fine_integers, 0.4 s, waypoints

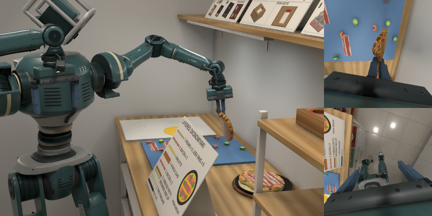R 324 -142 397, 0 0 -100, 0 -100 0, 110. L 214 697 204, 8 12 -99, 62 77 14, 7. Base. Camera 1453 -669 711, -75 61 -25, 63 77 0
32416,-14166,39742,-31374,9,9,11000,21446,69731,20366,10308,29165,2140,699,0,0,0

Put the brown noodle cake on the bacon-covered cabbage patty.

32328,-14095,39780,-31394,9,-2,11000,21365,69788,20372,10298,29133,2160,483,996,-1049,-751
